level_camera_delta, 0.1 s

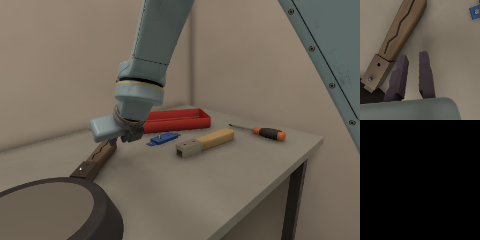R -140 216 534, -37 75 56, 80 -5 59, 18. Camera 293, 0 31 95, 100 1 0

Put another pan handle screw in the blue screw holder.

R472495446500479506500
